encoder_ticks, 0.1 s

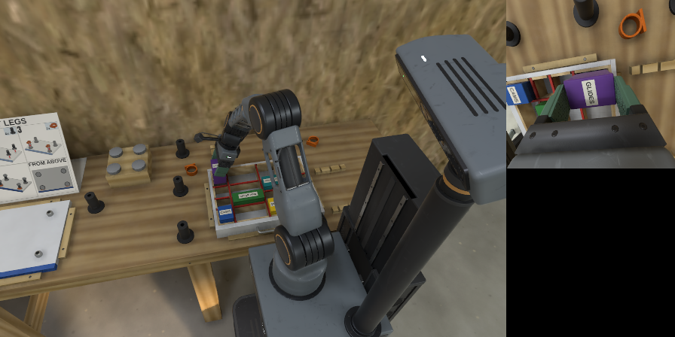R joints 78 29 107 33 44 -103, 222 -434 117, 38 0 -92, 0 -100 0, 70. Torso joints 491. Base. Camera 257 387 957, -13 -67 -73, -98 20 -1
2939,2383,3266,2423,2546,881,70,491,0,0,2048

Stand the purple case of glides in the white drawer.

2939,2394,3267,2430,2535,870,62,491,0,0,2048
